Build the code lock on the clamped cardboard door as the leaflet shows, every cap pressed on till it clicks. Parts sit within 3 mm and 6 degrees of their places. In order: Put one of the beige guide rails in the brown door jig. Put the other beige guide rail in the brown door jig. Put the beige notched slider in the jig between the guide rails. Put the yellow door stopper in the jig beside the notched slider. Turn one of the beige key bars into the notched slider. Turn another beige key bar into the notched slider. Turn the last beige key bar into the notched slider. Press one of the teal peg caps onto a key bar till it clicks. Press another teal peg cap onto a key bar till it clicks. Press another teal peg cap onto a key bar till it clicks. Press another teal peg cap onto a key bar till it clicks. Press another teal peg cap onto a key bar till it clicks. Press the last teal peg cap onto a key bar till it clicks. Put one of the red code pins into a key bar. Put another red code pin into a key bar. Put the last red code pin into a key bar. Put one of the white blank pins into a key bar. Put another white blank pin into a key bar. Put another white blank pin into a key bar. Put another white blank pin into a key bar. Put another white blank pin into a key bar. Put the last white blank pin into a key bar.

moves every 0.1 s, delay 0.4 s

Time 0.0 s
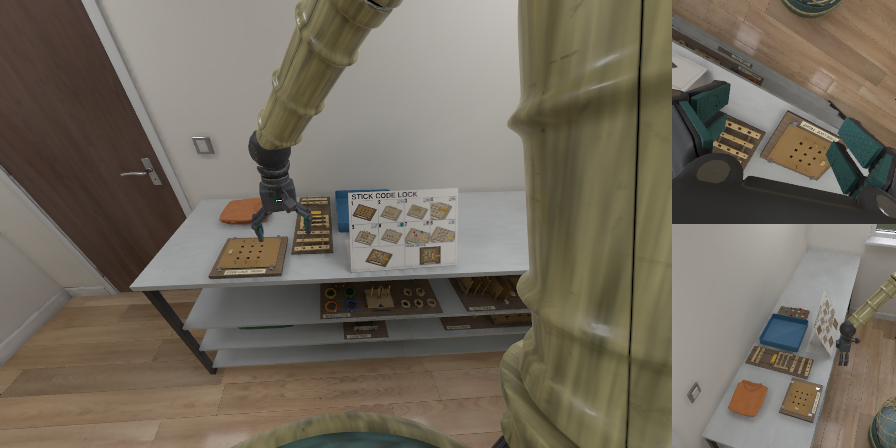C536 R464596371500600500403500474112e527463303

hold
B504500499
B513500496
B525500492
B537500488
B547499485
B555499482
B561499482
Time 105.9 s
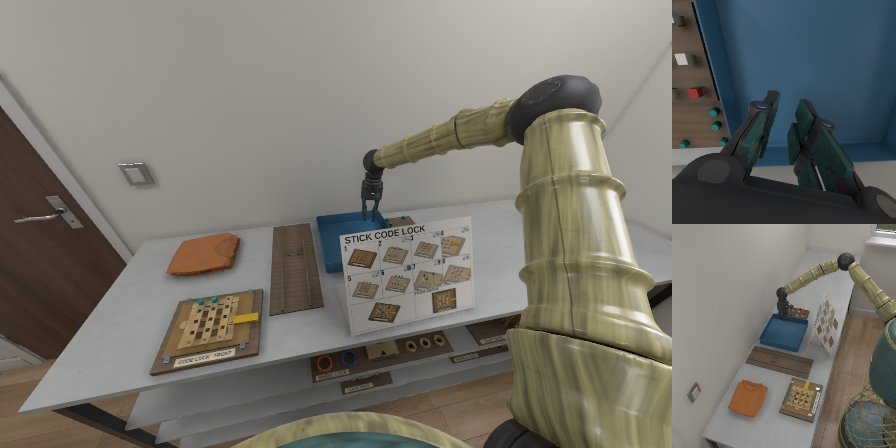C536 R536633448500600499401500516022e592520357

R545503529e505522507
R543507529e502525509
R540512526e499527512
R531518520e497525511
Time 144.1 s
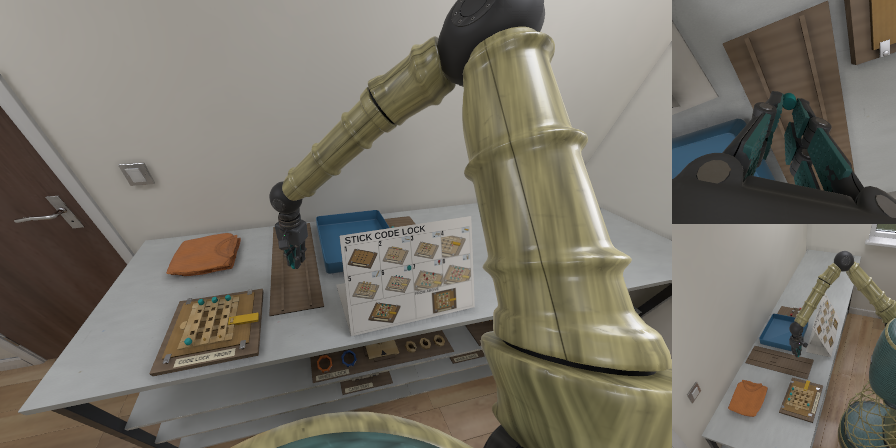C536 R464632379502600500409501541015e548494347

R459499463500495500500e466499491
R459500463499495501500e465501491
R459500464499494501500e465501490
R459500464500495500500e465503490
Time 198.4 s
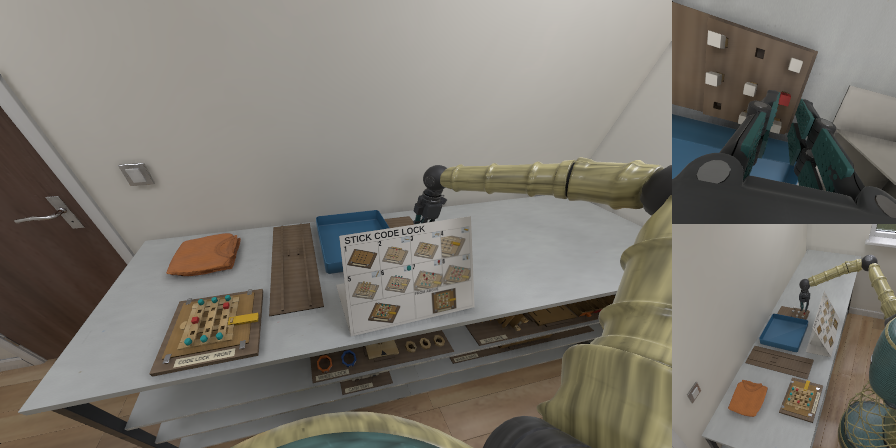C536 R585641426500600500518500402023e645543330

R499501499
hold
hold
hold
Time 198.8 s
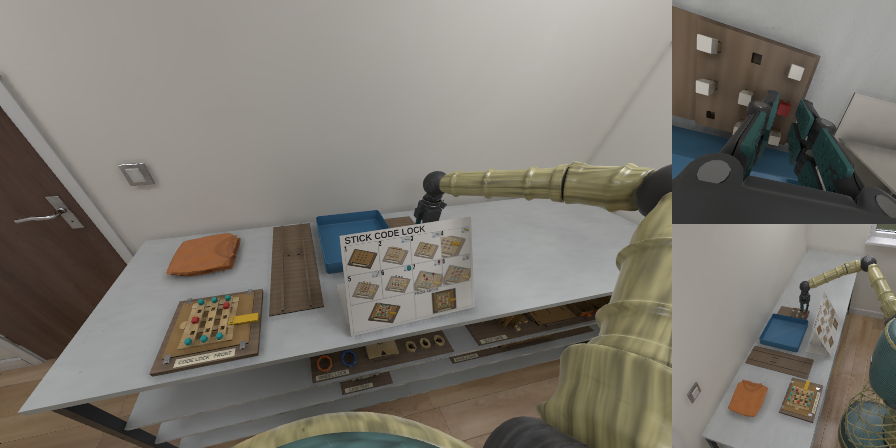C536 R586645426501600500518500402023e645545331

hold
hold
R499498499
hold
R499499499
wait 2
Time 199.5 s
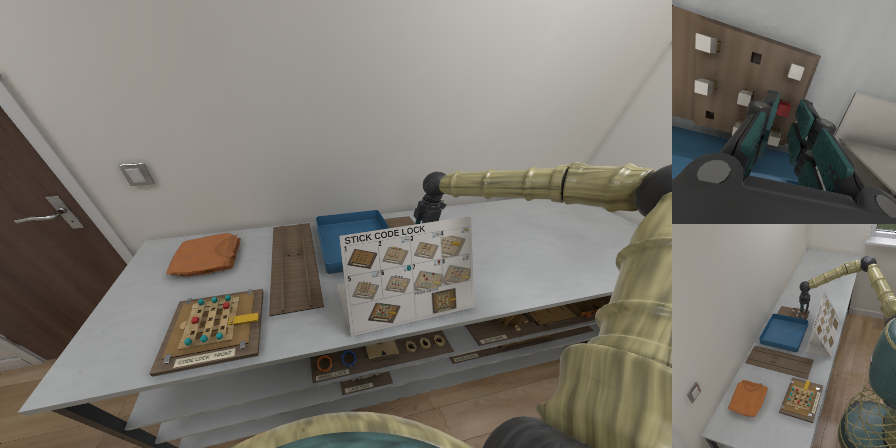C536 R586646426501600500518500402023e644545331

R499502500
R499505500
R499508500
R500509500
R500508500
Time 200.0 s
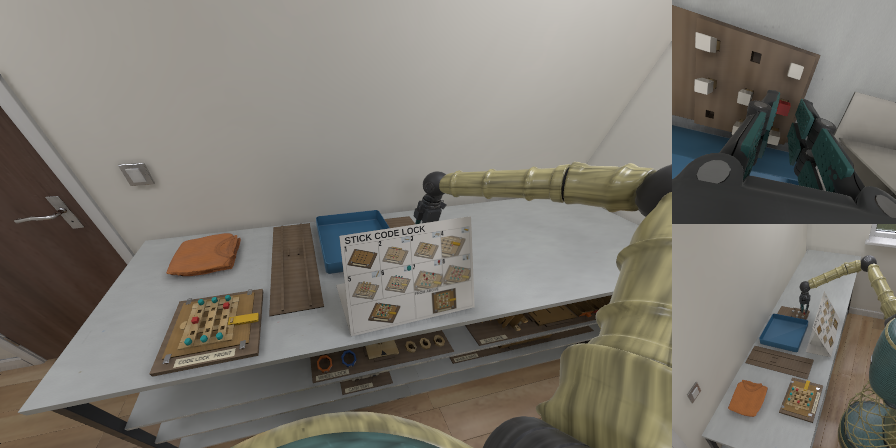C536 R585646426501600500518500402023e645545331

R499506500
R499504499
hold
R500500499
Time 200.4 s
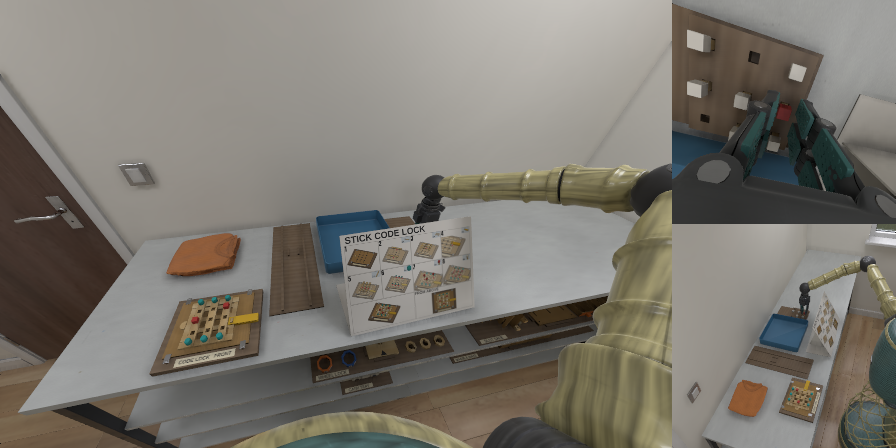C536 R586649426501600500518500402023e644545332

R500500500500500501478
hold
R499499500
hold
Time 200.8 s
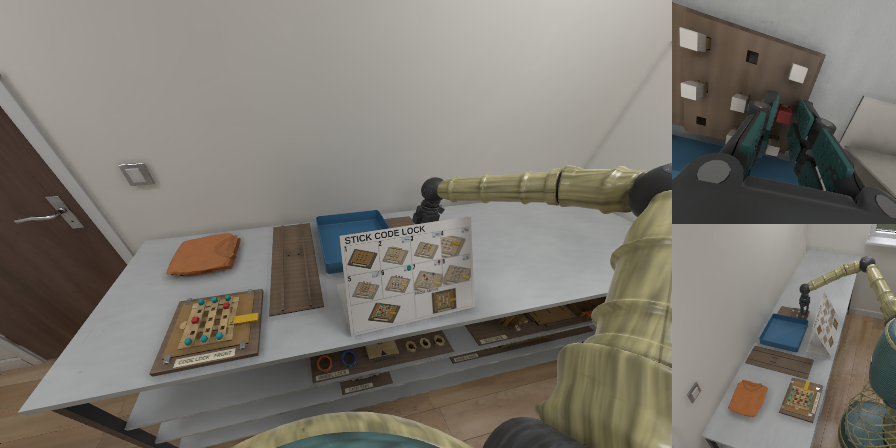C536 R585651426501600500518500402023e644546332

hold
hold
hold
hold
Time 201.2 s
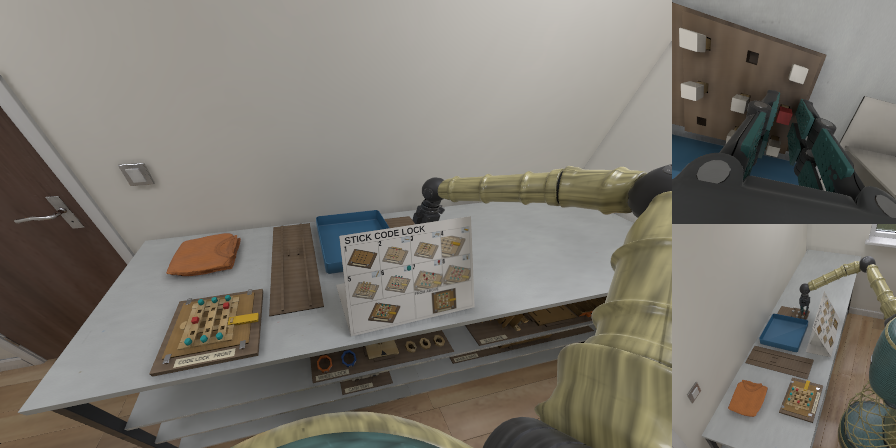C536 R585651426500600500518500402023e644546332

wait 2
R500491499e502500498
R498481499e503496495
R493469497e502491494
R486461495e500488495
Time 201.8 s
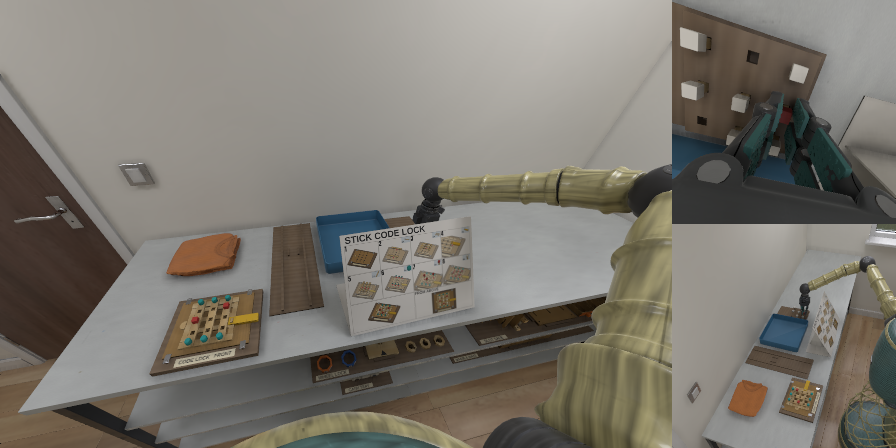C536 R585651426500600500518500402015e644546332

R475461491e496485498
R465466488e491482502
R457472485e487482506
R453479484e484482509
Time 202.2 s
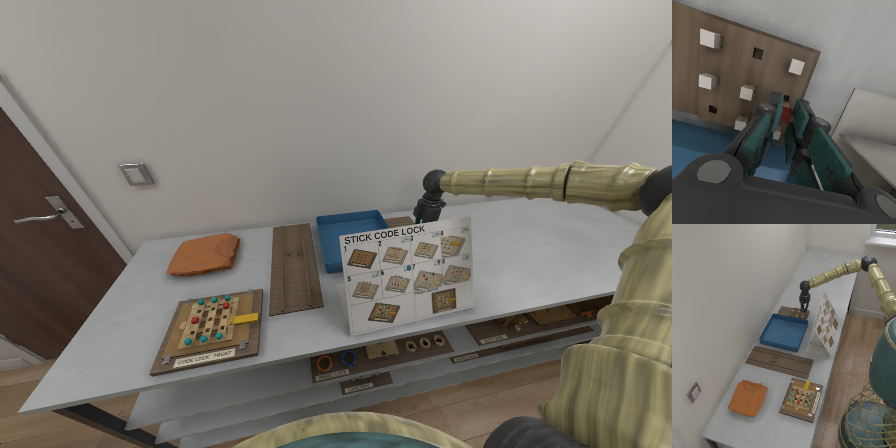C536 R584641425500600500518500402015e645544330

R449485483e480483512
R448489483e479484513
R448492482e477485514
R448495482e475485515
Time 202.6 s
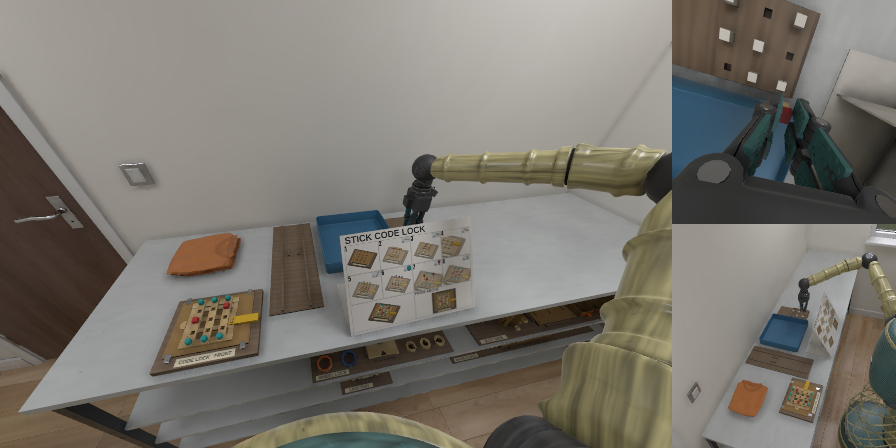C536 R568628420500600500518500402015e642537330

R448497482e472486516
R447498482e470486517
R448499481e469487517
R448499480e468487516
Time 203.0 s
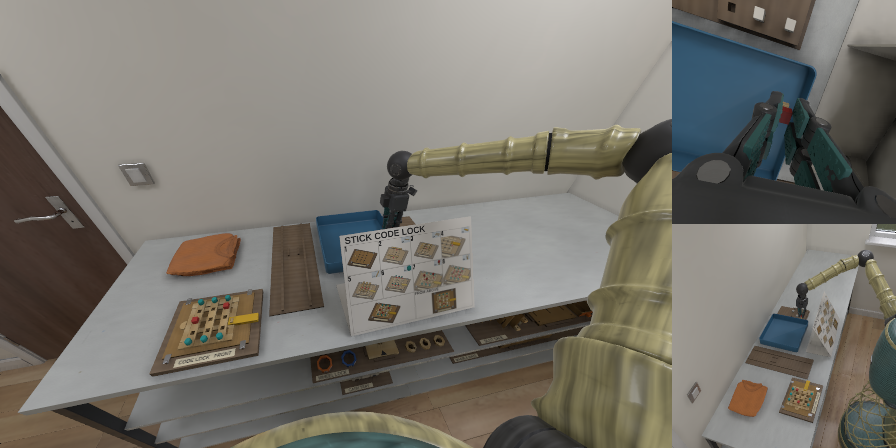C536 R546623413501600500518500402015e633529336

R449500479e466488515
R449500478e464489515
R449500477e465489514
R450499476e464489513
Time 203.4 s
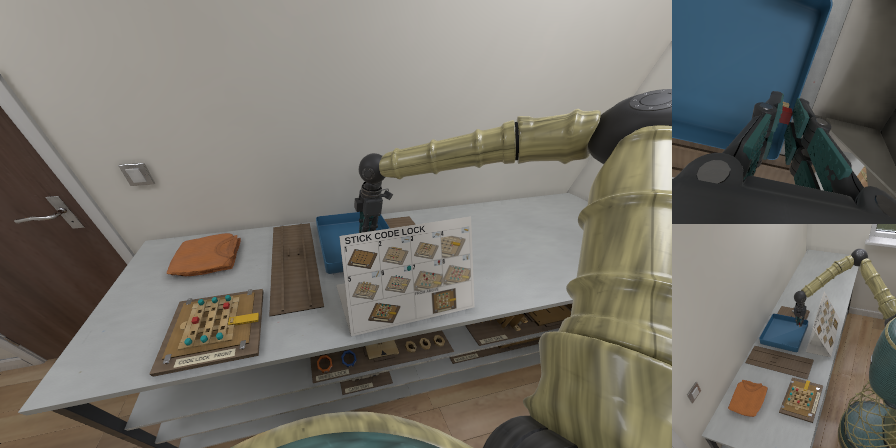C536 R524623405501600500518500402015e619523343

R451499475e463490511
R452500474e462491510
R452500474e461491509
R452499473e459491508
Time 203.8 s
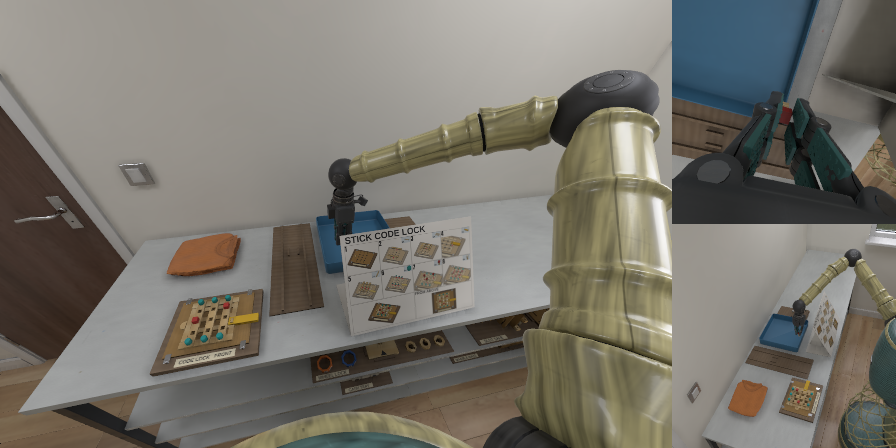C536 R502623396501600500518500402015e604518350

R452499472e459492507
R453500471e458492506
R453500471e457493504
R454500471e457494503
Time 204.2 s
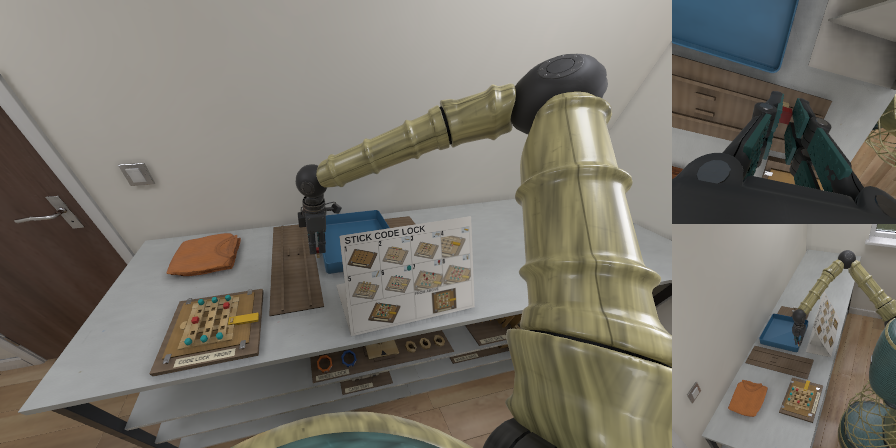C536 R481623384501600500518500402015e586513354

R455500470e457494501
R455499469e456495499
R454499468e455496498
R455500468e456497497
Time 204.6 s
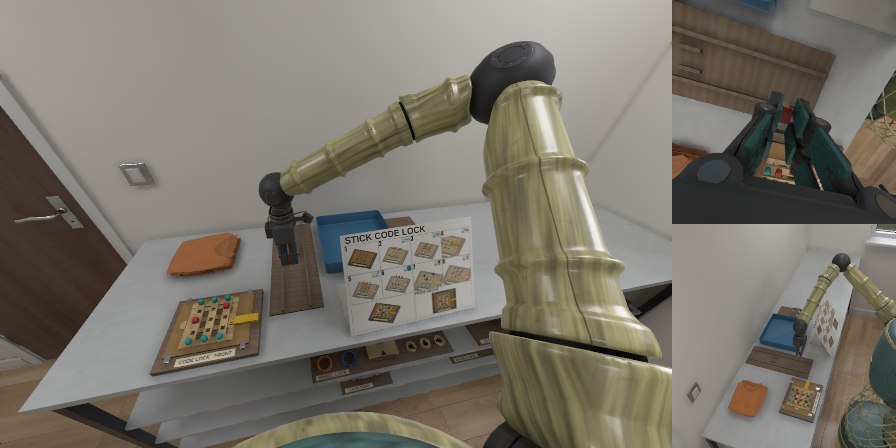C536 R460623372501600500518500402015e567509357

R456501468e456498495
R456503468e455500494
R457506468e454501493
R457510468e453504493
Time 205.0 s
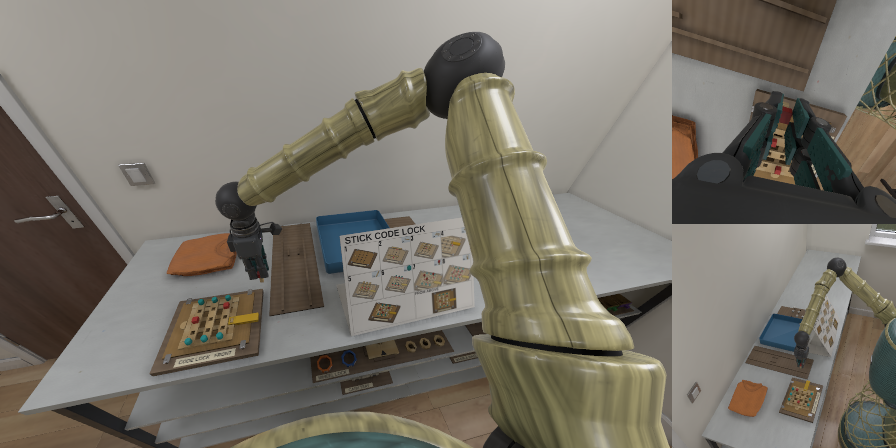C536 R441623359501600500518500402015e548507357

R460515471e455508493
R464520475e458511494
R475525482e467513497
R485527489e476513499
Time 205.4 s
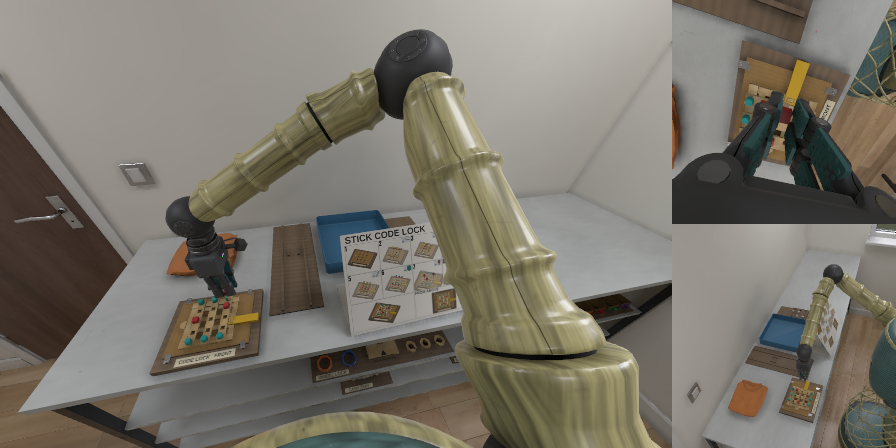C536 R422625345501600500518500402015e527506354

R493524495e486511501
R499518499e492509502
R500512500
R500507500
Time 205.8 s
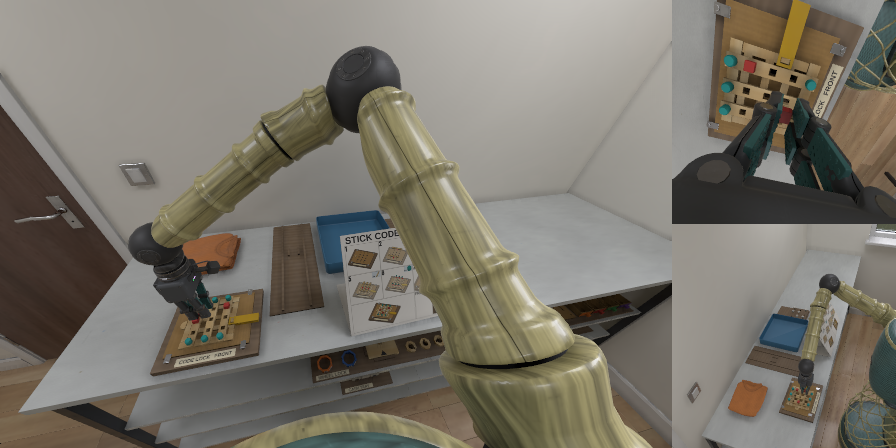C536 R409634335501600500518500402015e509511352

R500503499
hold
hold
hold
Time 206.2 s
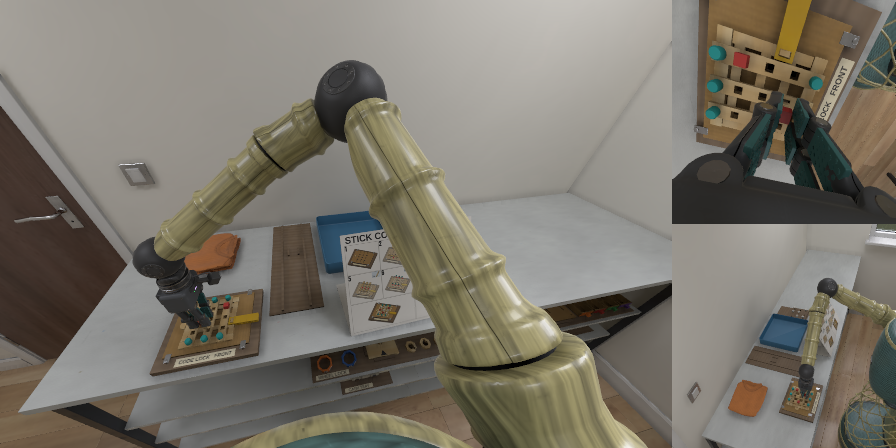C536 R407641335500600500518500402015e504515352

hold
hold
R501500501
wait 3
R500501499
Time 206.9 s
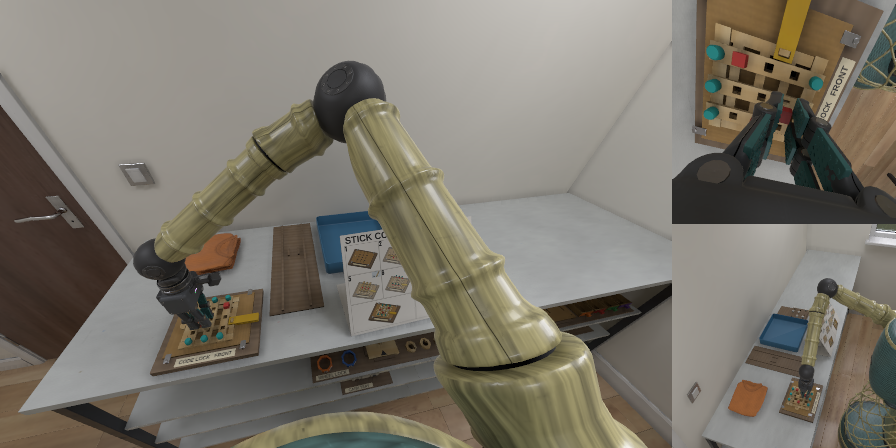C536 R407642335500600500518500402015e504515352

R500502498501499500500
R500503498
R499503498501500501500
R499503499
R500503500
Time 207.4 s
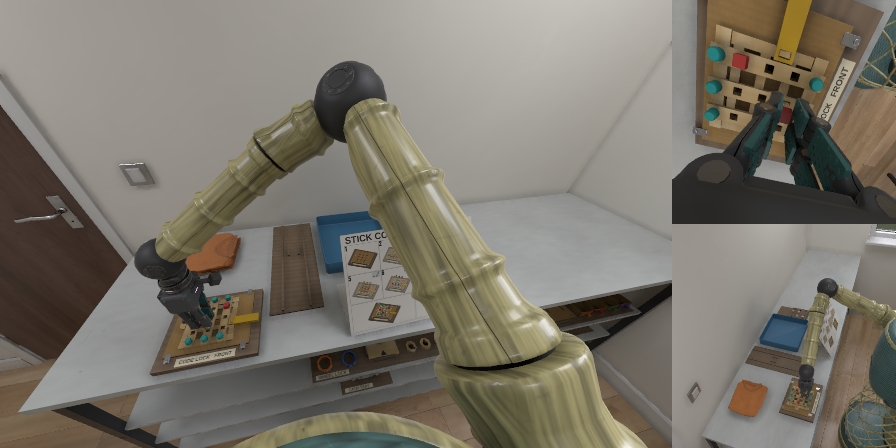C536 R408642335500600500518500402015e504515352

R500506500
R500508500
R500507500
R500504500
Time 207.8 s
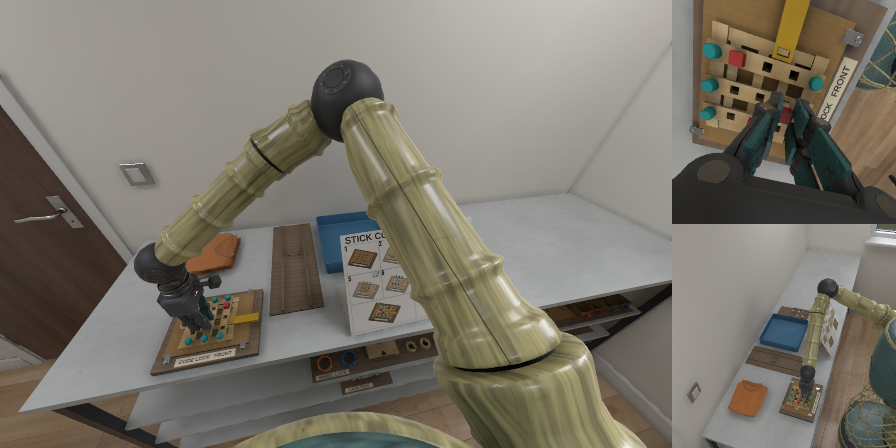C536 R407643334499600502519502402015e503515351

R500503500
R500503499
R500505499
R500507500e498506503
